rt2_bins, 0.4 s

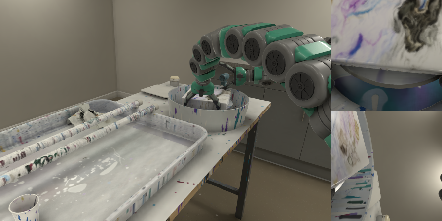R 746 -544 167, 93 35 -13, 18 -12 98, 126, tips 0 -74 146, 12 74 147, -12 74 147. L 695 -311 95, 20 -44 -88, -94 -35 -4, 126, tips 0 75 146, 12 -74 147, -12 -74 147. Camera 219 623 489, 54 -75 -38, -81 -59 2

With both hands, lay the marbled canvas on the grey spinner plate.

0 130 122 127 128 128 128 0 128 128 128 128 128 128 128 128 128 127 132 128 128 128 128 18 128 128 128 128 128 128 128 128 128
